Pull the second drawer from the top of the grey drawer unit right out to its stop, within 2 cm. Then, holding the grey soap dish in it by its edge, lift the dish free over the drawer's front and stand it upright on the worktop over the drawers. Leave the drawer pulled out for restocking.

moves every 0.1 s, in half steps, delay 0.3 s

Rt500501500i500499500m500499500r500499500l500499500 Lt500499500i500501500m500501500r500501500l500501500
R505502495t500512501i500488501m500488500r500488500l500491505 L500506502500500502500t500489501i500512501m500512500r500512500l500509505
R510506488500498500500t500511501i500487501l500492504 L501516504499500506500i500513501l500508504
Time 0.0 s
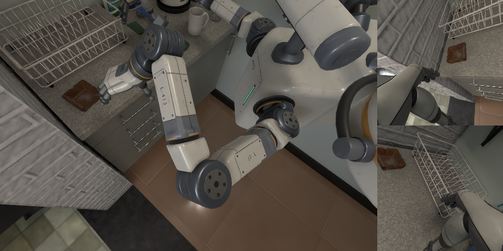C563 R465609407501600500400501506096t515488623i521606624m504606625r487607622l472604602e528601445 L470606325500600500600500494096t515512623i521394624m504394625r487393622l472396602e516585264

R523514474498494500500t500514501i500487501m500488500r500489500e509496508 L503534507500500512500t500485501i500513501m500512500r500512500
R536522458496492497500t500513500i500488500m500488500r500489500l501490504e514496513 L504556513498500520500t500487500i500512500m500512500r500512500l501510504
R547528446494492497500t500513500i500489500m500488500r500488500l500487502e507506507 L507578518499502526500t500487500i500511500m500512500r500512500l500513502
R552532441494492497500t500512500i500490500m500488500r500488500l500487501 L510594520499504528500t500488500i500510500m500512500r500512500l500513501
R553536437493490497500t500511500i500489500m500488500r500488500l500490500 L514602521499504528500t500488500i500511500m500512500r500512500l500510500
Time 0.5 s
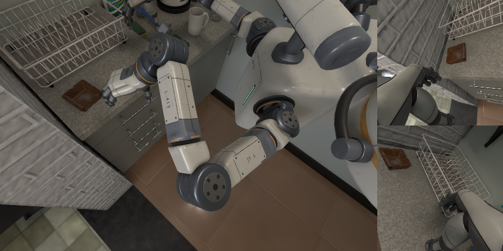C563 R470612401501600499400501502071t515504625i521589626m504591625r488592622l473592608e530601447 L469613327491600499599509494071t515496625i521411626m504409625r488409622l473408608e516589263

R553538437493490495500t500510500i500488500m500488500r500488500l500490499 L518602522499506526500t500490500i500512500m500512500r500512500l500509499
R550542438493492495500t500509500i500494500m500490500r500490500l500496500e495512495 L519600520502508523500t500492500i500505500m500505500r500505500l500504500e500556498
R550544438495492495500t500502500i500495500m500495500r500495500l500496500e488520490 L519598516502510521500t500498500i500504500m500505500r500505500l500504500e505558497
R548544442495492495500t500503500m500497500r500497500l500498500 L520592514503512519500t500497500l500502500e509560496
R546550441495494495500t500503499i500496499 L522590512503516517500t500493498i500507498m500504499e518562493
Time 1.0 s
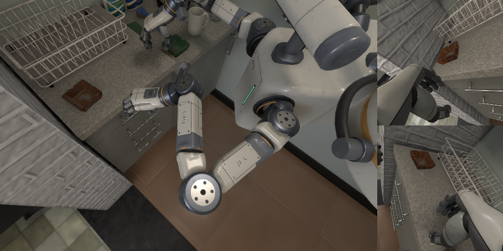C563 R485622385505600493400504494036t515521624i521572626m504572625r488573622l473574609e529605446 L472640332467594500594533489037t515479624i521428626m504427625r488427622l473425609e516604261

R543556445495496493500t501514497i500492498m500496499 L522586512503518517500t500499500i500502500m500501500e520556490
R541560447495498493500t500505499i500497499m500498499 L521586510505522517500i500499500e527550487
R536566450497500493500t500498501i500502501m500501500 L521584508507524518500i500497501e532546484
R533570455500502492500 L519580506507526518500t500501500e534540482
R527576462502506490500 L519578506507528516500e534536484
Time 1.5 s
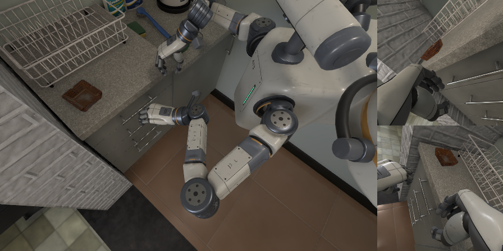C563 R497636369510599489401509489020t516531623i521565624m504567625r488570622l473572609e524612441 L477664336453588509585548477030t515476624i521431625m504430625r488429622l473427609e520619259

R522580470506508491500i500501500 L518572503509530516500e531528486
R517584477508510489500 L518566501512532514500e526524491
R511588484508512489500e492522478 L516560501512530514500e519522495
R505586493510512490500 L512552500510526512500
R500580498510514488500 L510542502508524510500
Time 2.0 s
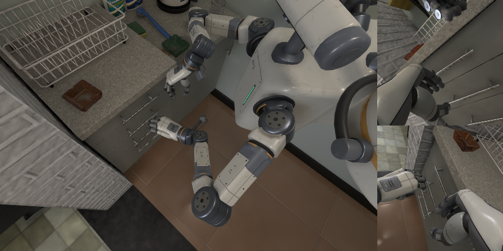C563 R505657360518598491402518495030t515524625i521569626m504570625r488570622l473572609e520623432 L482684338445578529568562461032t515477624i521429626m504429625r488429622l473427609e529628255

R500564500510512490500 L506530501507518507500
R500542502507508493500 L504518501506512503500
R500522502 L502508500502508502500
R500508502
L500500500500500500500
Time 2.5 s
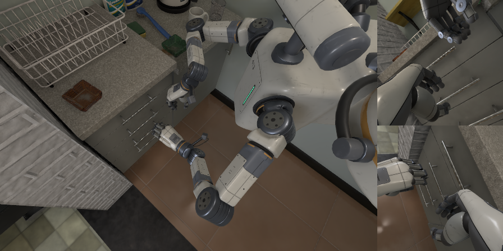C563 R506676359527596498404527508030t515524625i521569626m504570625r488570622l473572609e520629427 L485694339446571545555570454032t515477624i521429626m504429625r488429622l473427609e530633256

hold
hold
L493502505
L486506512
L472512521
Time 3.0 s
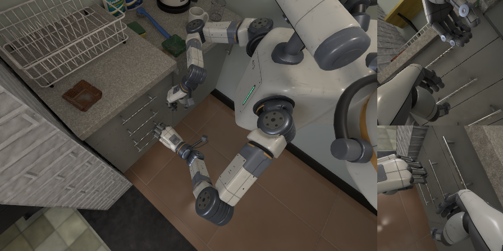C563 R506677359527596498404527508030t515524625i521569626m504570625r488570622l473572609e520629427 L485695339447571546554570454032t515477624i521429626m504429625r488429622l473427609e530633256

L457520535502500500500
L445528545
L438532549e465526565
L440532546e469524565
L452532540e479522559
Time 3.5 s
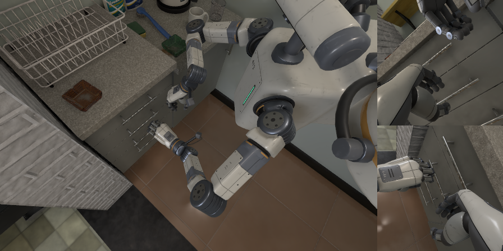C563 R506677359527596498404527508030t515524625i521569626m504570625r488570622l473572609e520629427 L476699346447571547554571454032t515477624i521429626m504429625r488429622l473427609e525637264

L466530528
L476526520t500499500i500502500m500501500r500501500l500501500
L483520513t500496500i500506500m500505500r500505500l500505500
L488516510r500505500
L493512507t500496500i500506500m500505500r500505500l500505500
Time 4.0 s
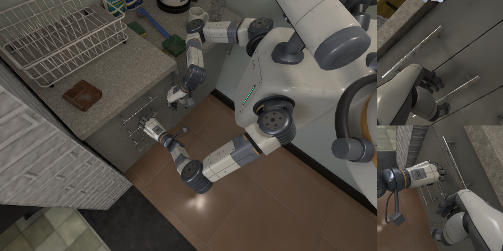C563 R506677359527596498404527508030t515524625i521569626m504570625r488570622l473572609e520629427 L464707356447571547554571454032t515477624i521430626m504430625r488429622l473427609e520643279

L497506504t500496500i500506500m500505500r500505500l500505500
Li500506500m500505500r500505500l500505500
Lt500497500i500506500m500505500r500505500l500505500
Lt500496501i500506500m500505500r500505500l500505500
Lt500496500i500507499m500505499r500505500l500505500
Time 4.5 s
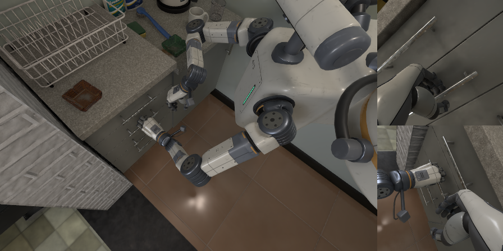C563 R506677359527596498404527508030t515524625i521569626m504570625r488570622l473572609e520629427 L462710357447571547554571454017t515471624i521439626m504438626r488437622l472435609e520645282

L500500500t500495500i500501499m500506500r500506500l500505500
Lt500494500m500501500r500501500l500505500
Lt500497500l500505500
Lt501485495i499511497m500504498r500504498l500505500
Lt503473487i499519493m500510495r501506497
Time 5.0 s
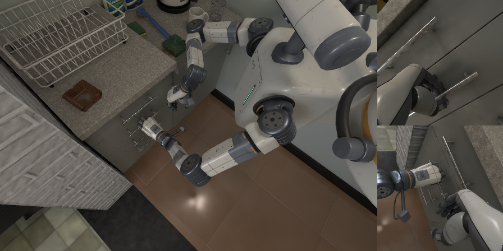C563 R506677359527596498404527508030t515524625i521569626m504570625r488570622l473572609e520629427 L462710357446570547554571454008t515466625i521442626m504443626r487443623l472443609e520645283

Lt504465480i498524489m501513493r501508497
hold
Lt504465482i497522490r501506498l501502499
Lm500511495l501503499
L507498497t504464481r500505498l501502499
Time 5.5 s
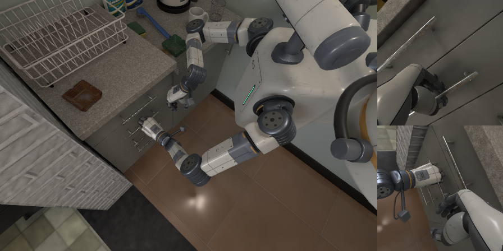C563 R506677359527596498404527508030t515524625i521569626m504570625r488570622l473572609e520629427 L462710357446571546554571454003t516463624i523446625m505444625r488443621l472447609e520645283

L512498490
L522498480
L537498468
L551498455
L565498445
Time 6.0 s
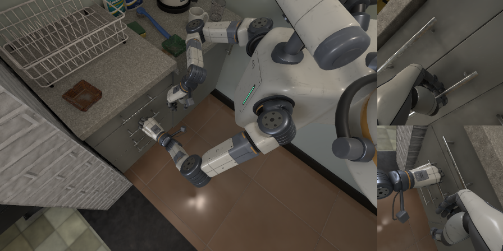C563 R506677359527596498404527508030t515524625i521569626m504570625r488570622l473572609e520629427 L463710356446571546553571454003t515463624i521445626m504444625r487443622l472448609e520645281

L573498438
L580498434
L582498430
L585498428
L582498430
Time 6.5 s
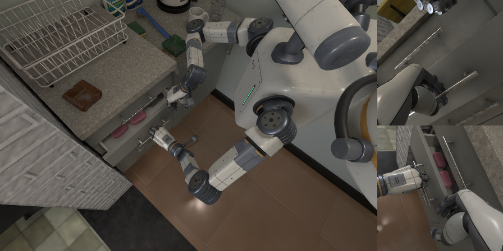C563 R506677359527596498404527508030t515524625i521569626m504570625r488570622l473572609e520629427 L480710341446571546553571454003t515463624i521446626m504445625r487443622l472448609e528642266

L582498432
L582498432
L582498432
L582498432
L582498432502500498500
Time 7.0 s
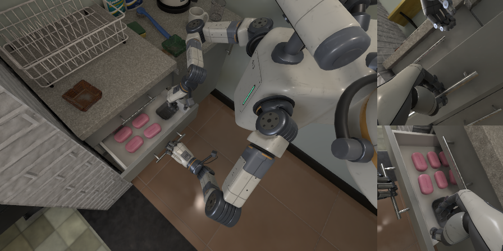C563 R506677359527596498404527508030t515524625i521569626m504570625r488570622l473572609e520629427 L502710323446571546553571454003t515463624i521446626m504445625r487443621l472448609e540638253

L582498432
L584498432
L579496436
L575496439
L565496449
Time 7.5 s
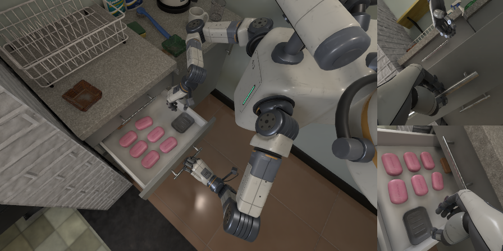C563 R506677359527596498404527508030t515524625i521569626m504570625r488570622l473572609e520629427 L524711304446570546553571454003t515463624i521446626m504445625r487443621l472448609e550634246

L552496459
L538496473
L526496482
L514496492
hold
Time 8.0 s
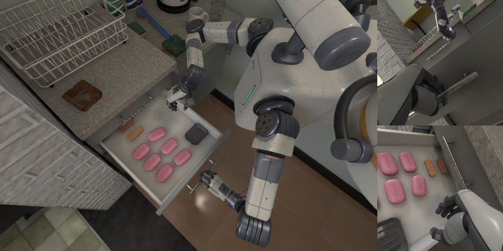C563 R506677359527596498404527508030t515524625i521569626m504570625r488570622l473572609e520629427 L539711291446571546554571454003t515464624i521446625m504445625r487444621l472448609e556633244

hold
L502496502
L506496499
L509496498
L511496496
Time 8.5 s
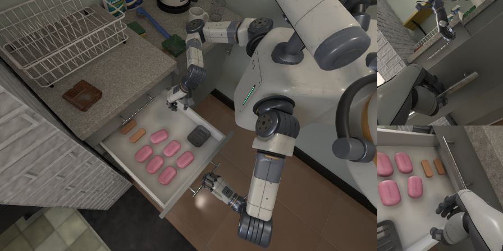C563 R506677359527596498404527508030t515524625i521569626m504570625r488570622l473572609e520629427 L540711289446571546554571454003t515464624i521446625m504445625r487444621l472448609e557633244

L511496494
L511496494
L511498496
L511498496
L511496494
